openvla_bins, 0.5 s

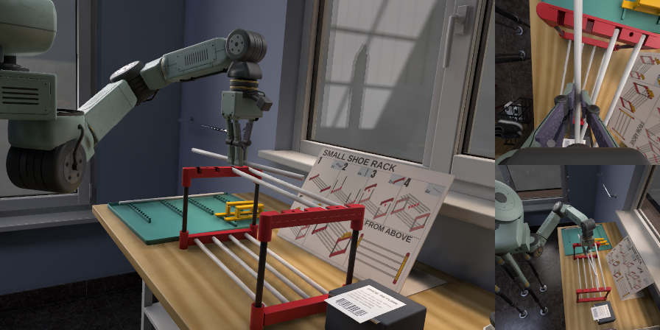R -19 -17 928, -7 98 16, 76 -5 64, 10. Base. Camera 1200, 7 -98 -18

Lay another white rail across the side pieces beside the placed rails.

151 150 80 125 166 133 0 128 128 128
